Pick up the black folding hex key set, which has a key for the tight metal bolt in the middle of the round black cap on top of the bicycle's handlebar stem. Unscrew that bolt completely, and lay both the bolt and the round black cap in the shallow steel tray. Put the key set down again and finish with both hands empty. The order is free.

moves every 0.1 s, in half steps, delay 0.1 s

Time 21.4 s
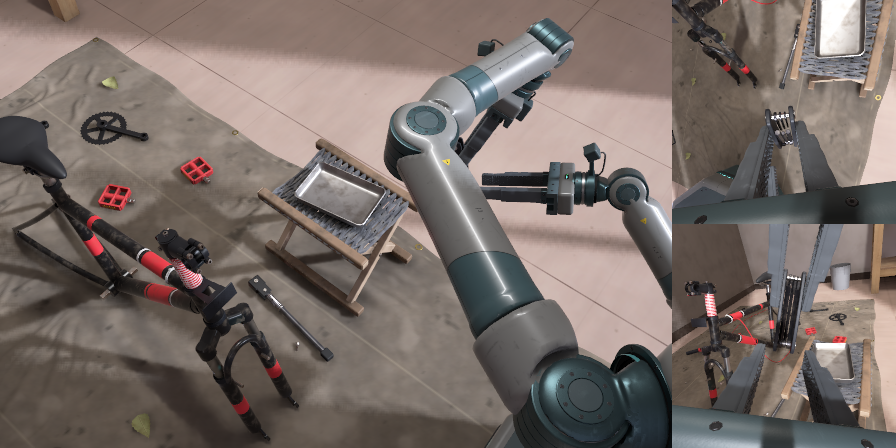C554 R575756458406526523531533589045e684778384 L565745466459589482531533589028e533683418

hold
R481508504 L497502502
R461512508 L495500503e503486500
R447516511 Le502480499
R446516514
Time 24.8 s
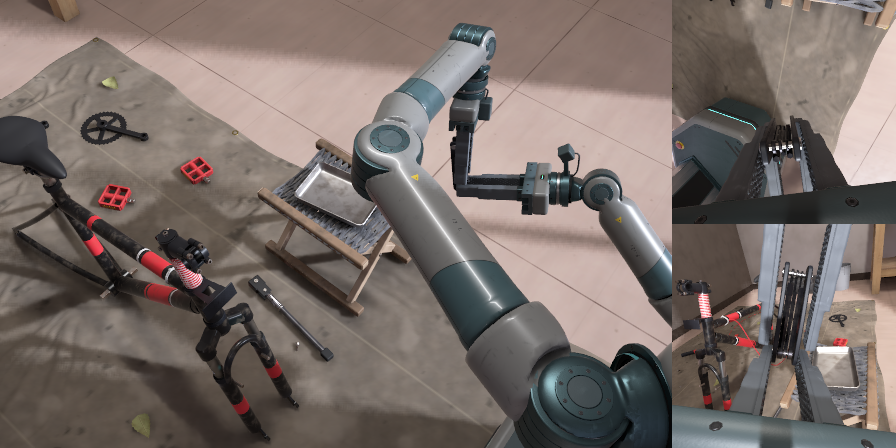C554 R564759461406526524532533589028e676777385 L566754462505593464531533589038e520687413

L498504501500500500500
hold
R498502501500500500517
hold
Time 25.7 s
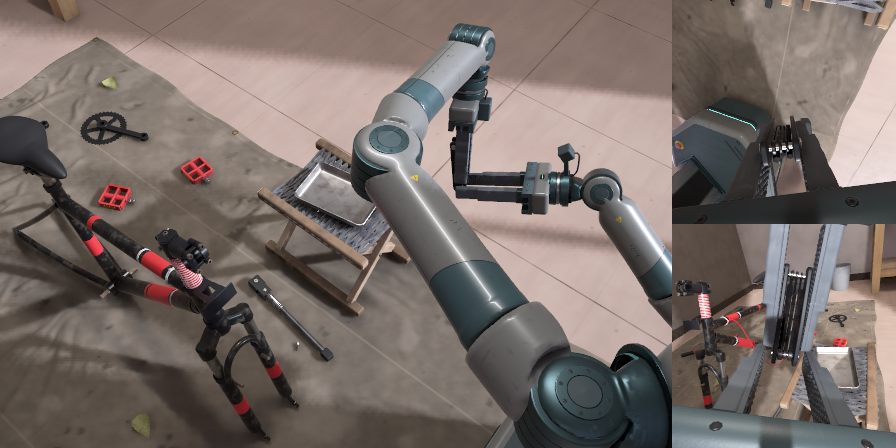C554 R564759461406526524532533589045e676777385 L566754462505593464531533589028e520688413

R556470502
R546454519
R525434546
R508420566
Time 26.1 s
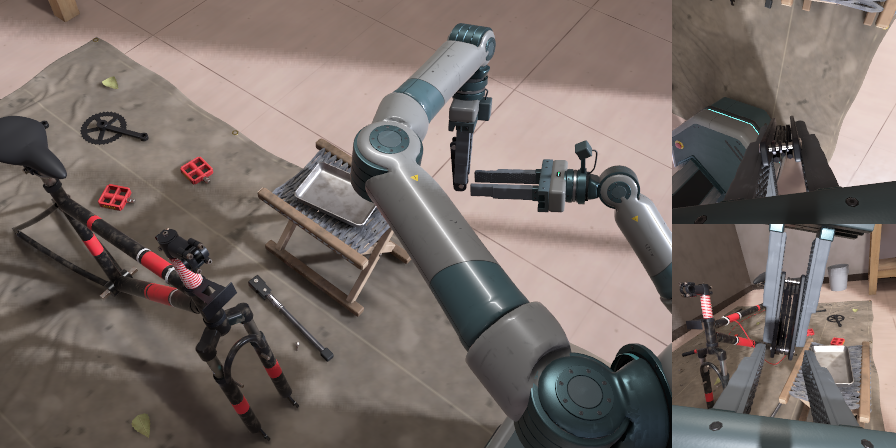C554 R572755460407526524532532589045e682777386 L566754462505593464531533589028e520688413

R495416575
R484420570
R477442553e468450555
R476462535e470466534
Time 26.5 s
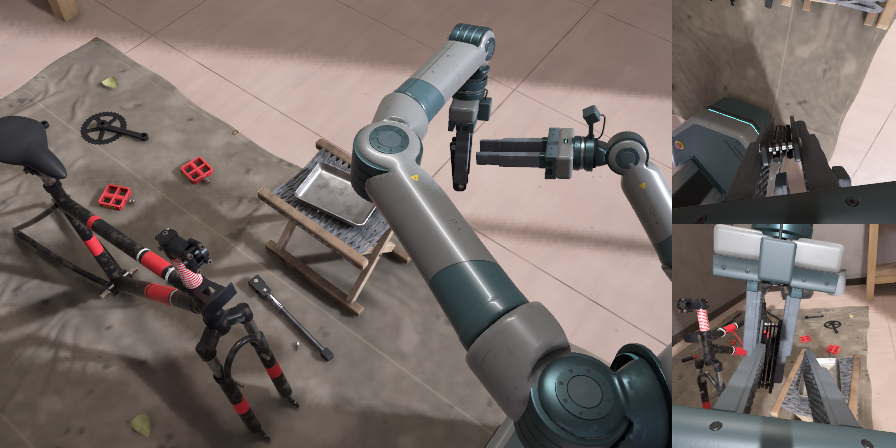C554 R572742471406526524532533589045e680768398 L566754462505593464531533589028e520688413

R480484517
R489494508500500500500
hold
hold
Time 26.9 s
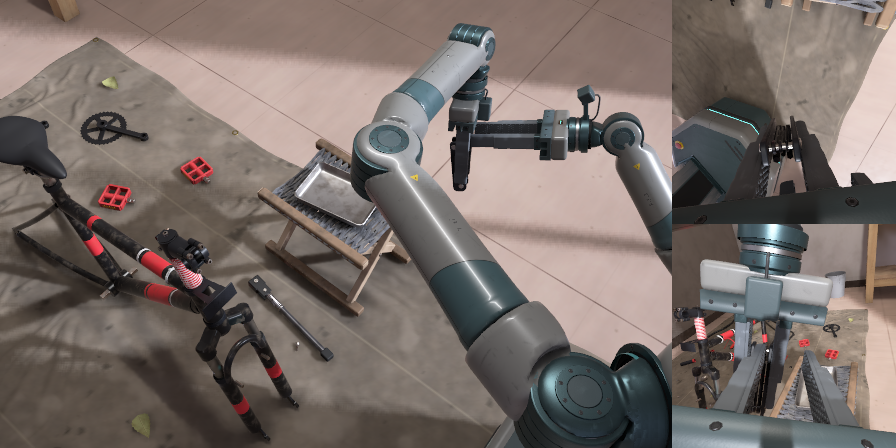C554 R569737475406526524532533589045e676764402 L566754462505593464531533589028e520687413

hold
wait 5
R488508504
R476512507
R471514508
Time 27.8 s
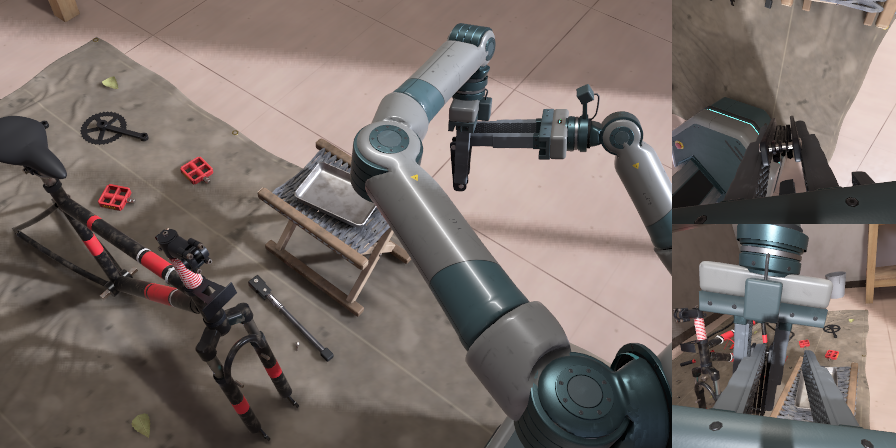C554 R569737475406526524531533589045e676763402 L566754462505593464531533589028e520688413

R476512507
R487514509
R497514512
R500516510
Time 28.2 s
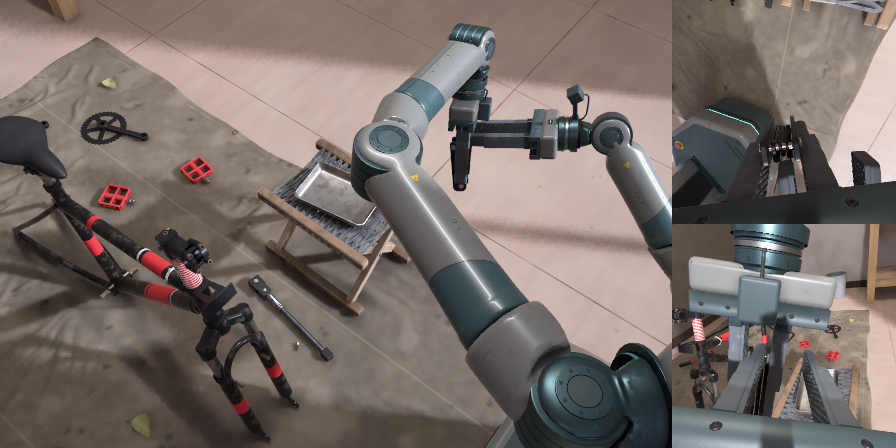C554 R565738477406526524531533589045e673763402 L566754462505593464531533589028e520688413

R502516506
R504520502
R504524499
R504522499
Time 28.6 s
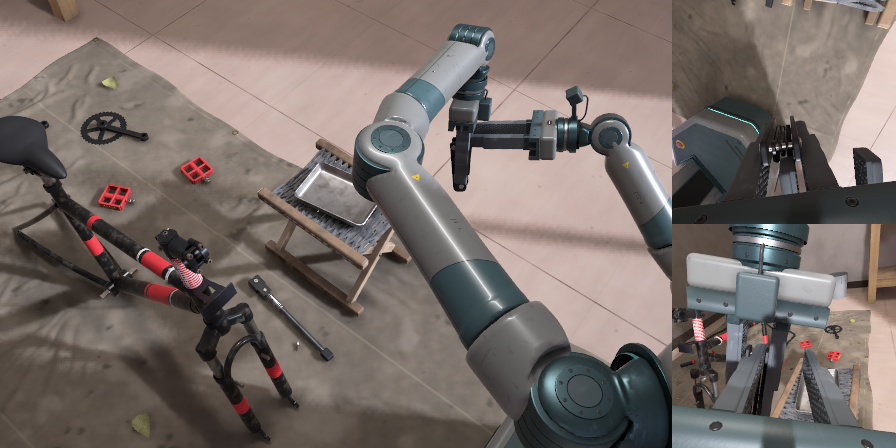C554 R565739477406525523531533589045e673763402 L566755462505593463531533589028e520688413

R506518498
R510512500
R516508498
R522506496
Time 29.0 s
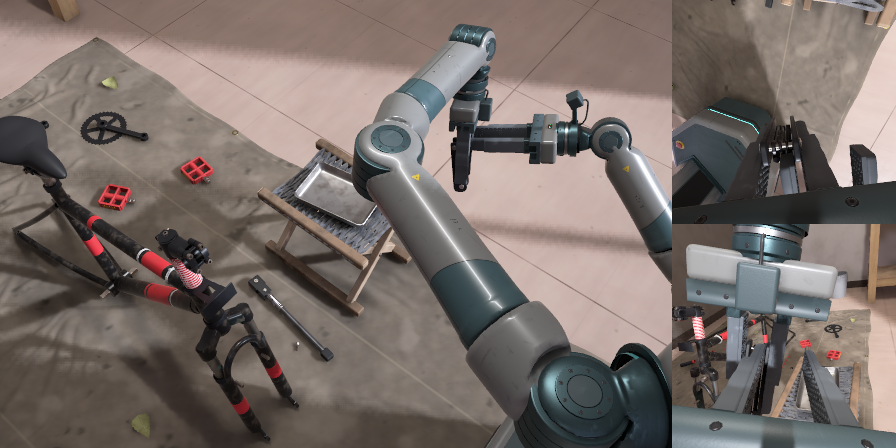C554 R566741476406525523531533589045e674764401 L566755462505593464531533589028e520688413

R529506496
R530508491499500498500
R533504488
R535508487
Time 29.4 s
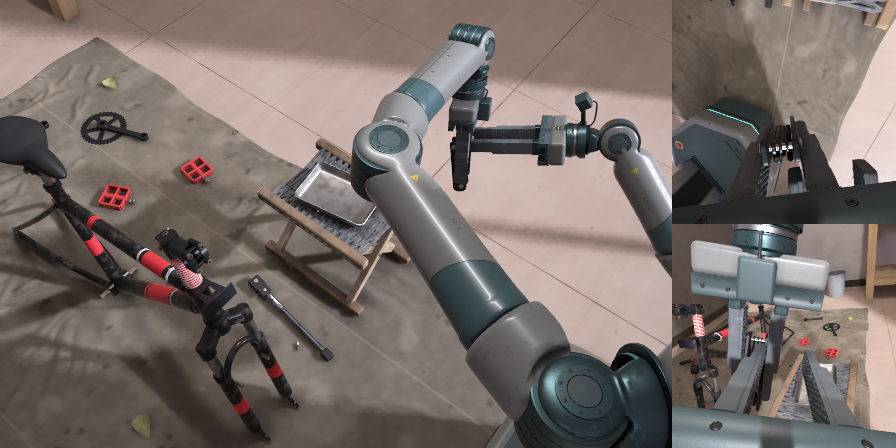C554 R570741475406526524531533589045e677765400 L566754462505593464531532589028e520687413

R537512486
R536516484
R536522482
R533534477e527526469
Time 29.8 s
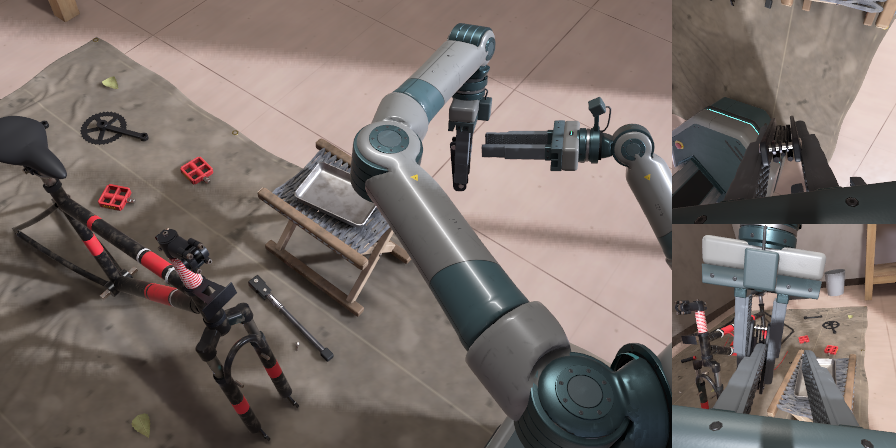C554 R576742473406526524532533589045e682767398 L566754462505593464531533589028e520687413

R529546472
R524562468
R518572467
R507580468
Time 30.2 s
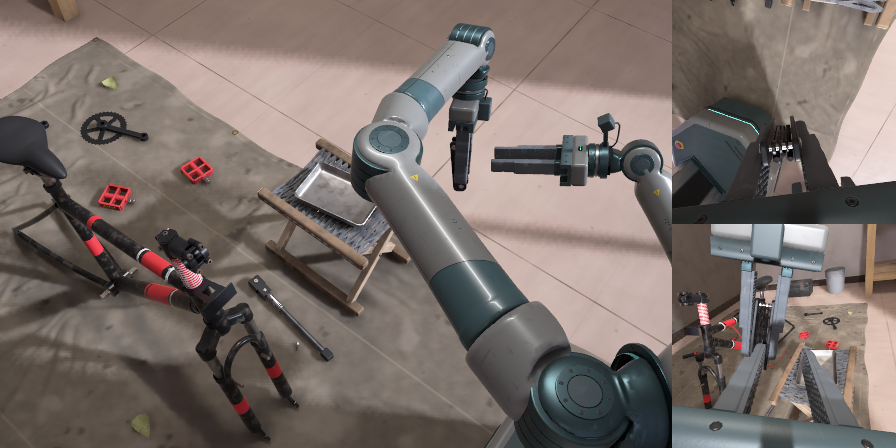C554 R581749468406526524532533589045e686772393 L566754462505593464531533589028e520687413

R495584472
R482578478
R475568486
R471552494
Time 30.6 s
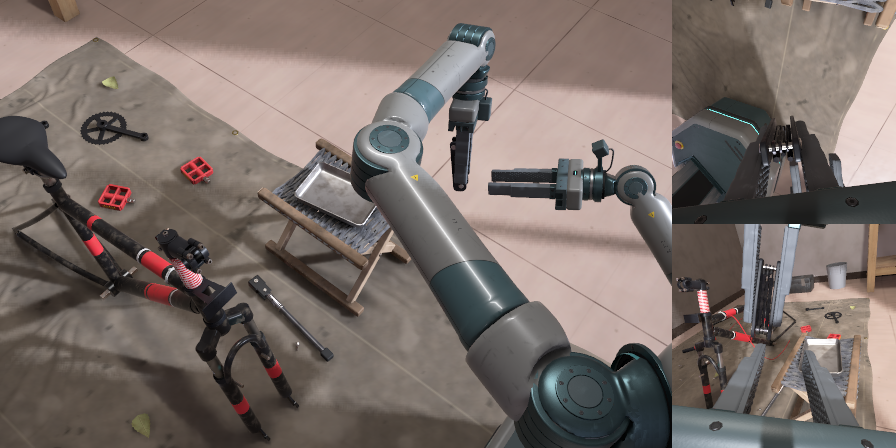C554 R581761464406526523531533589045e688777385 L566754462505593464531533589028e520688413

R473536497
hold
hold
R512500499
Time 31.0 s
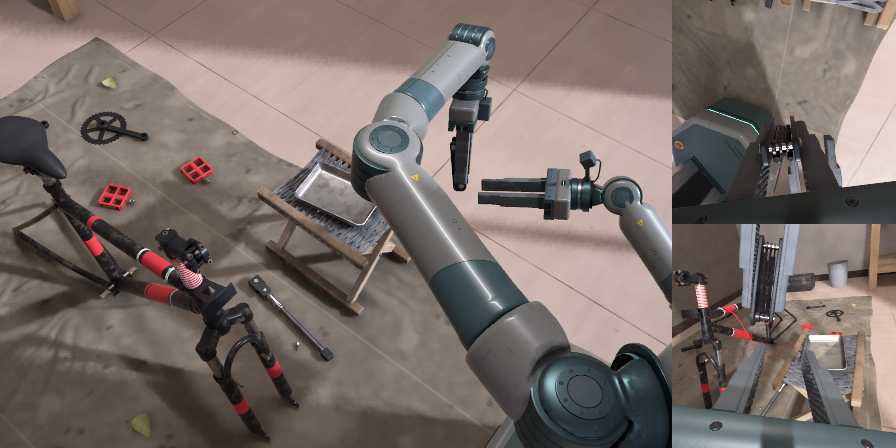C554 R577767463406526523531533589045e686778382 L566754462505593464531533589028e520688413

R529492499e519504496
R558490513e538500502
R575494525
R564498528
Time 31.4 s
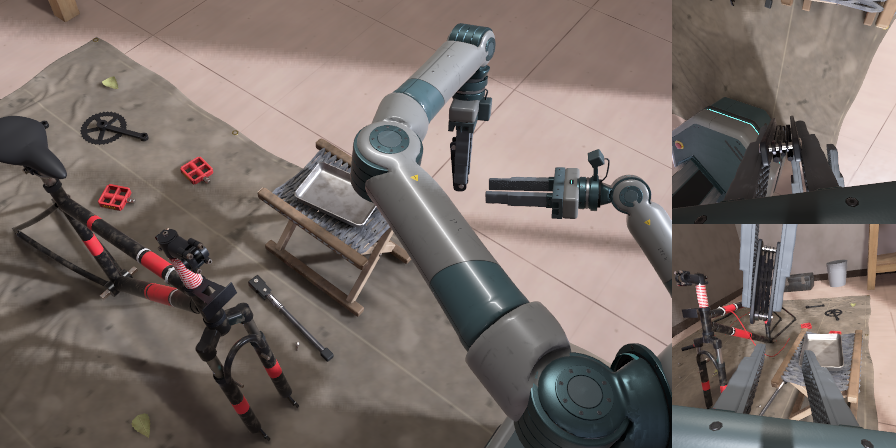C554 R582765463406526524532533589045e688779382 L566754462505593464531533589028e520688413

hold
hold
hold
hold
